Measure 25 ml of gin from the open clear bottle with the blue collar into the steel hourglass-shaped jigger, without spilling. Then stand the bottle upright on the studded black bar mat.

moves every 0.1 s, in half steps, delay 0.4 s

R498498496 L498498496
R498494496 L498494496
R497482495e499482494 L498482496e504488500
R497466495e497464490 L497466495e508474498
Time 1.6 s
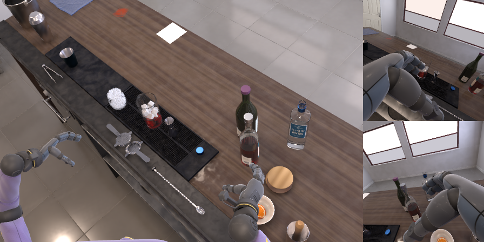C554 R502756374459559569585497553083t517489604i526592607m507592607e532790294 L363764416580559499498501400083t517511604i526408607m507408607e290804378

R499452494e495450485 L498452492e510462497
R497448495502500499500e491444482 L498448496e513458498
R498452496e495448485 L499452498e511460499
R499456498e497452490 L499456498e507462497
R499458498e499454494 L499458498e505464496
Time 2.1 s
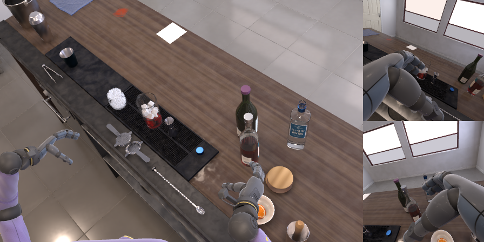C554 R502750374459559569585497553083t517489604i526592607m507592607e531782292 L363757416580560499498501400083t517511604i526408607m507408607e291798378

R499456498e497452495 L497456499e505462496
R497458499e497454495 L497458499e505464497
R497460499e499456494 L498462496e505466497
R499458498e499454494 L498460496e505464497
R499456498e499452494 L499458498e505462497
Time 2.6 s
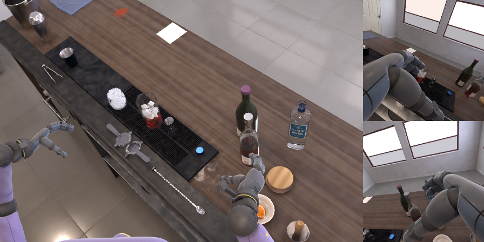C554 R502739374459559569585497553083t517489604i526592607m507592607e531771289 L363746416580560499498501400083t517511604i526408607m507408607e293789377

R499464498500500500500e502460499 L497464499e503466496
R497476499e503474501 L497476499e502480499
hold
L499498498
hold
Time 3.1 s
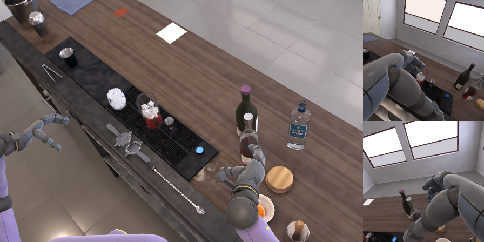C554 R502727374459559569585497553083t517489604i526592607m507592607e530757287 L363735416580560499498501400083t517511604i526408607m507408607e294777376

hold
hold
R507502483502502499500
R517508470504504498500
R521510465505504497500e524562537
R521512465507504497500e526572578
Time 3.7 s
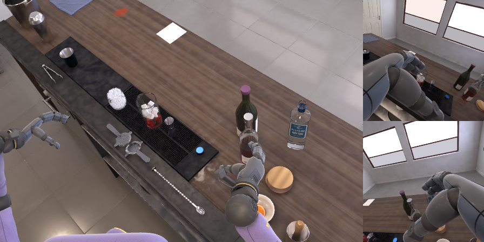C554 R502726374459559569585497553083t517489604i526592607m507592607e530756287 L363734416580560499498501400083t517511604i526408607m507408607e295776376

R518512467507504497500e520574617
R520512468505504497500e511562615
R521514470504504498500e501546566 Le502500499
R521514470504504498500
R519512471505504497500
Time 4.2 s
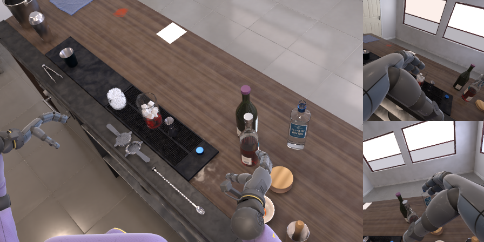C554 R507728368462557573586493551083t517489604i526592607m507592607e535768296 L363734416580560499498501400083t517511604i526408607m507408607e295776376

R518510473505504497500
R517510476505504497500
R517510476505506497500e500526476
R525518474507508497500e498538477
R549538468512512497500e491574491
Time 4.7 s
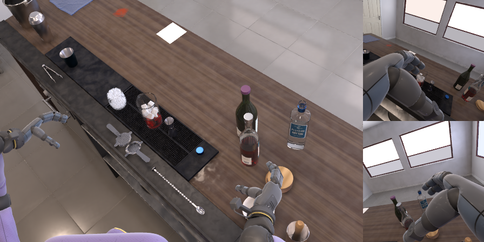C554 R513732361465553577588489547083t517489604i526592607m507592607e536781312 L363734416580560499498501400083t517511604i526408607m507408607e295776376

R564556481514516498500e482598495
R560558518511518499500e478592486
R548558550507516501500e476580474
R538558566505516502500e475566476
R532558571502514504500
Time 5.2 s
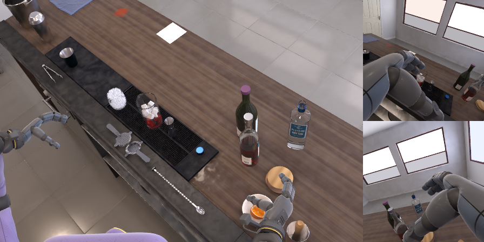C554 R523739354474547584591482538083t517489604i526592607m507592607e534799308 L363734416580560499498501400083t517511604i526408607m507408607e294776376

R528558573503514505500
R528560573503514505500
R528560573500514504500
R528560573500514504500e486524509
R527560571500512504500
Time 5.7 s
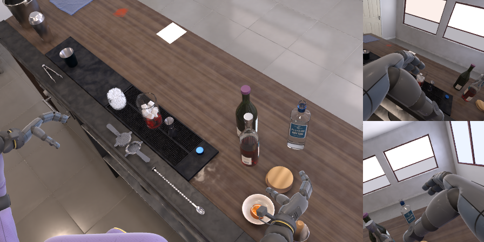C554 R536756370485542590596483524083t517489604i526592607m507592607e528816304 L363734416580560499498501400083t517511604i526408607m507408607e294776376

R526560572500512504500
R525562570500514504500
R527562569500514504500
R527562569501512506500
R525562570500512504500
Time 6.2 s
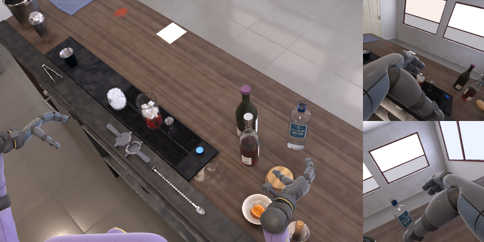C554 R543771389493541591598487513083t517489604i526592607m507592607e525821305 L363734416580560499498501400083t517511604i526408607m507408607e294776376

R525562570500512504500e496500537
R525562570500512504500e494500543
R524562568500512504500
R524562568500512504500
R523562567500512504500
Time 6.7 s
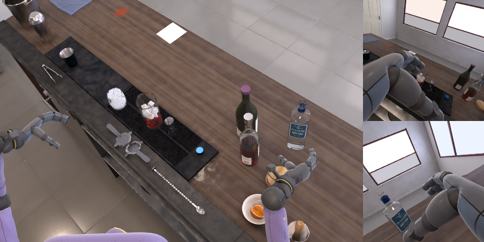C554 R552791411503541591600493500083t517489604i526592607m507592607e523823313 L363734416580560499498501400083t517511604i526408607m507408607e294776376

R521562563500512504500
R518560560500510504500
R515552550500508504500
R510538535
R504524518
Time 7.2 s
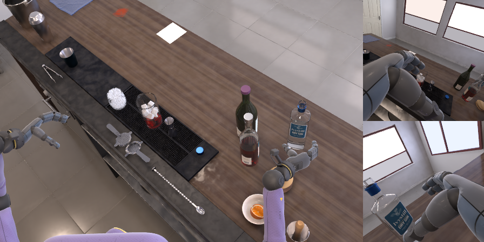C554 R559807429510542590599497490083t517489604i526592607m507592607e518825325 L363734416580560499498501400083t517511604i526408607m507408607e294776376

R500510504
R499500498
hold
hold
hold
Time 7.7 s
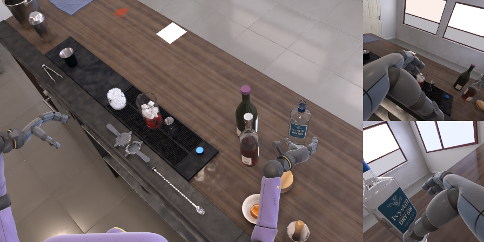C554 R563821442514542589599500484083t517489604i526592607m507592607e511827338 L363734416580560499498501400083t517511604i526408607m507408607e294776376

hold
R497494495
R497492495e504494500
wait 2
R498498496
hold
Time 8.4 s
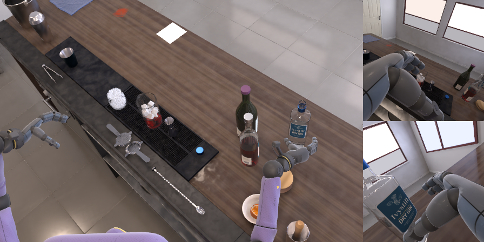C554 R563820442514542589599500484083t517489604i526592607m507592607e512826337 L363734416580560499498501400083t517511604i526408607m507408607e294776376

R499500503
R501510515
R503520530
R506526539
R505526542
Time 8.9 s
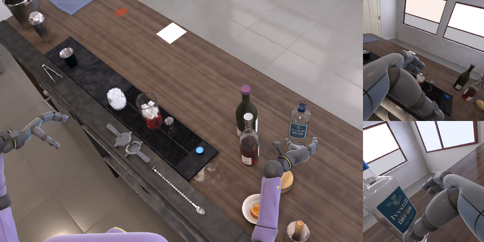C554 R563821442514542589599500484083t517489604i526592607m507592607e512826337 L363734416580560499498501400083t517511604i526408607m507408607e294776376

R504522540
R503516539
R503510534
R504506527
R502504523
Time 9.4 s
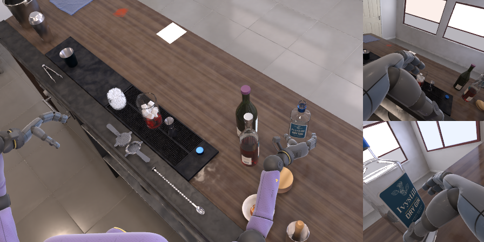C554 R565828453514542590599500484083t517489604i526592607m507592607e507823348 L363734416580560499498501400083t517511604i526408607m507408607e294776376

R501502515
hold
hold
Rt500502501
Rt500503501
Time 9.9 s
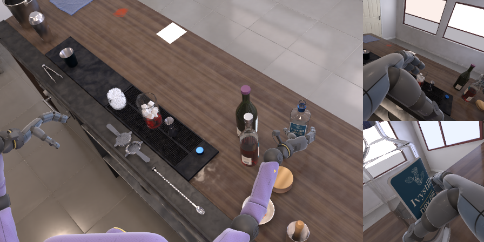C554 R566830461514542590599500485083t517487604i526592607m507592607e503815358 L363734416580560499498501400083t517511604i526408607m507408607e294776376

hold
R498496496
hold
Rt499505501i500488500m500488500
Rt499504501
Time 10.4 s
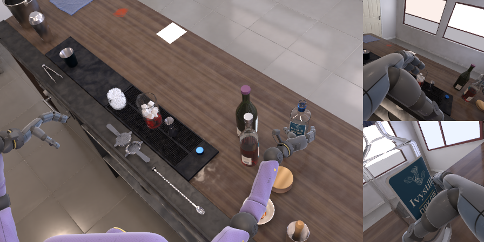C554 R566831461514542590599500484083t517488604i526592607m507592607e503815358 L363734416580560499498501400083t517511604i526408607m507408607e294776376

Ri500489500m500489500
Ri500501500m500489500
R496496497m500488500
hold
hold
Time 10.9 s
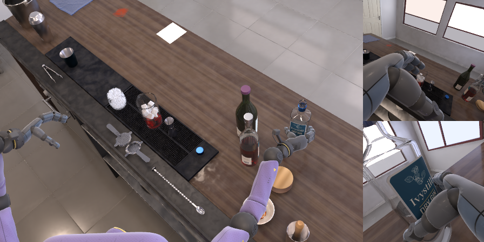C554 R566831461514542589599500484076t517491605i526583607m507583607e503815358 L363734416580560499498501400083t517511604i526408607m507408607e294776376

hold
Rm500489500
R496496495
hold
Rt500510503i500497500m500498500
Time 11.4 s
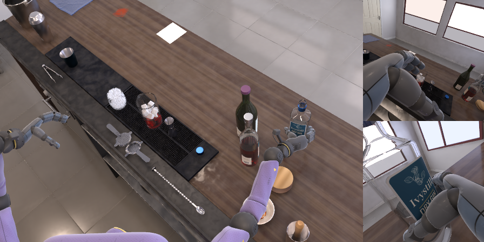C554 R566831461514542589599500484076t517490604i526581607m507581607e503815358 L363734416580560499498501400083t517511604i526408607m507408607e294776376

Rt500523504i500488500m500494500
Rt501535502i500479497m500489499
Rt501537501i500475497m500486499
Rt501534500m500485499
Rt501532500i500473496m500484499
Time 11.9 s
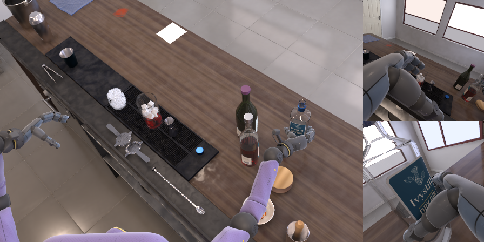C554 R566831461514542590599500484075t517491605i526582607m507582607e503815358 L363734416580560499498501400083t517511604i526408607m507408607e294776376

hold
hold
R497484493
R493470490499500498500
R487450477497500495500
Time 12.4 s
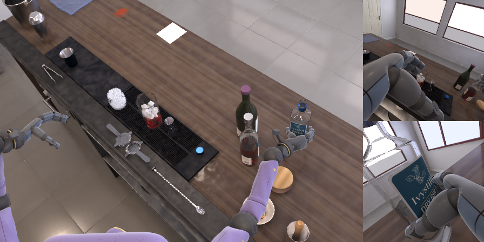C554 R566830461514542590599500484070t517497606i526582607m507582607e503815358 L363734416580560499498501400083t517511604i526408607m507408607e294776376

R477432462498500492500t506530500e523524460
R467424445497500490500
R459430438497498488500t508530501
R456436430495498485500
R452442428493498486500
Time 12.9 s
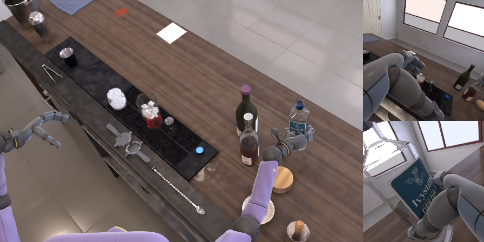C554 R564825458515544588599498484070t512497606i526582607m507582607e504818355 L363734417580560498498500400083t517511604i526408607m507408607e294776376

R450442424493500486500
R446444424492500484500e524508449
R438446426490500480500t508531501i500474497e524502453
R428448428487500477500e518500463
R419452437486500476500e509498478
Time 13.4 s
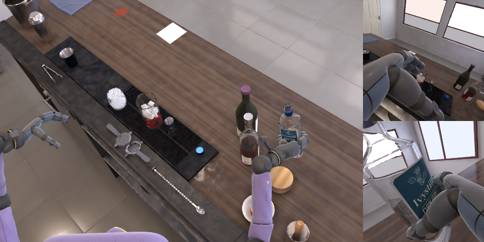C554 R553811441519547586598486485070t514496605i526582607m507582607e511826339 L363734416580560499498501400083t517511604i526408607m507408607e294776376

R408458447483500475500e505496496
R400468462482500471500e497496517
R395476475480502467500e488498535
R392486492478504468500e473500555
R393496507479504470500e456508565
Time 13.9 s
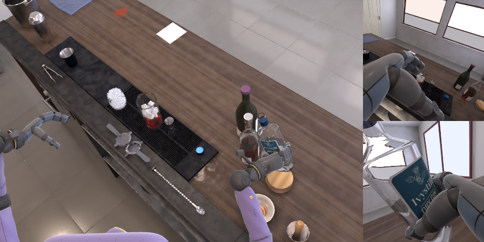C554 R532801421530554579592463489070t516496606i526581607m507581607e516827327 L363734416580560499498501400083t517511604i526408607m507408607e294776376

R393510522479504470500e429528569
R398520533480506472500e402544565
R405526543481508474500e388548554
R415530550483508475500i499476497m499487499e385542542
R426536553487508477500e389532533
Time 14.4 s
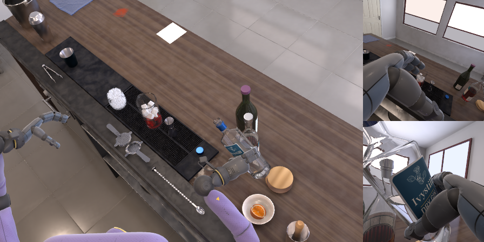C554 R505801420549557566578437497070t517495605i526581607m507581607e506830340 L363734416580560499498501400083t517511604i526408607m507408607e294776376

R497494495500500500500t499536501i500478497m500489499
R496496497
L500496496
Rt504535501
R498492496
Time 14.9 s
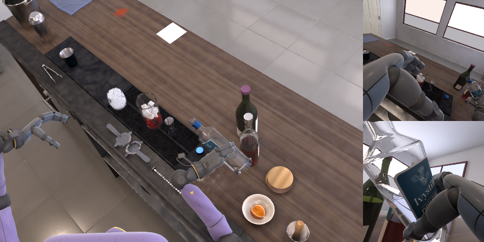C554 R492806428560556557568426500070t518494605i526580607m507580607e489837348 L363734417580560499498501400083t517511604i526408607m507408607e294776376

R498494496500500500500
Rt505535501e506494504
Re512488506
Re515484508
R500488496t505536501
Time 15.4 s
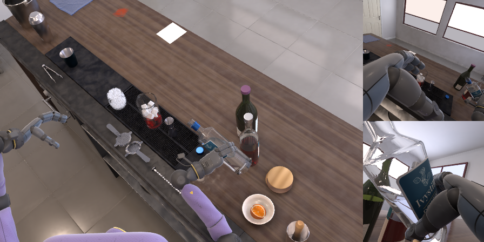C554 R492807428560556557568426501070t516494605i526580607m507580607e489837348 L363734416580560499498501400083t517511604i526408607m507408607e294776376

hold
hold
hold
Rt505536501
R498494496 L498500496
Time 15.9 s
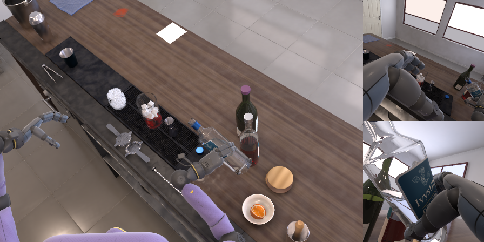C554 R492807428560556557568427501070t517494605i526580607m507580607e491835349 L363734416580560499498501400083t517511604i526408607m507408607e294775376

Re497494499 Le499502498
R497496495e497486495 Le496498497
Re497480490 Le493496495
Re497478488 Le492496493
Re495474489 Le492496493
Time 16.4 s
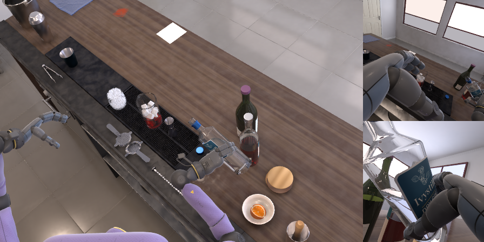C554 R492807428560556557568427501070t518494605i526580607m507580607e491834349 L363734417580560499498501400083t517511604i526408607m507408607e294776376

Re494472487 L500500496e491494491
R498494496e494470487 Le490492489
Re495470489 Le490492489
R498492496e496472491 L497498495e493494490
Re497476493 Le495494494
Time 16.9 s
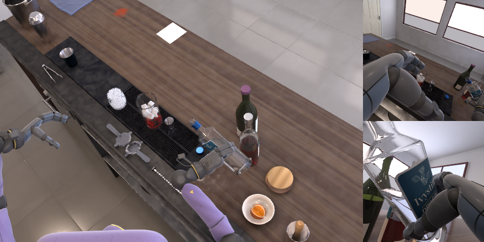C554 R492807428560556557568427501070t519494605i526580607m507580607e491828345 L363734416580559499498501400083t517511604i526408607m507408607e292774374

Re496482497 L498496496e497494495
R497492495t505536500m499488499 Le498496496
hold
hold
hold
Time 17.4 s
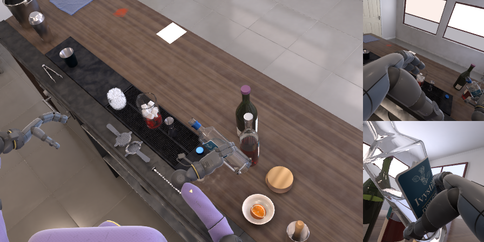C554 R492807428560556557568427501070t519494605i526580607m507580607e490822342 L363734416580560499498501400083t517511604i526408607m507408607e289772371

hold
hold
R489498505496500497500
R478506515493502495500
R466516527489502492500
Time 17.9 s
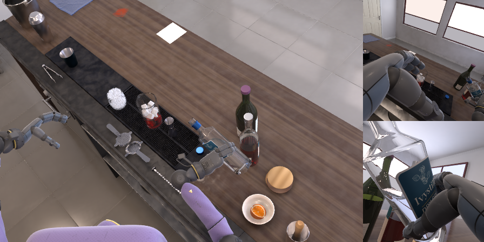C554 R492807428560556557568427501070t520495605i526580607m507580607e490821341 L363734417580560499498501400083t517511604i526408607m507408607e289772371

R458522538486502489500t503535500m499488499
R450528544482502486500
R448528545482502486500
R451528541482502486500
R455528539482502486500
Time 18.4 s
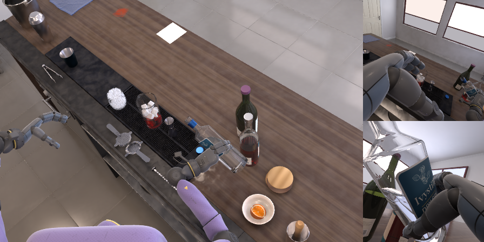C554 R486812434564557551564423506070t520495605i526580607m507580607e483821347 L363734417580560499498501400083t517511604i526408607m507408607e289771371

R457528536482502486500t502535501m499488499
R460526532485502487500
R469520524489500490500
R480514514492500493500
R491504504t501535500
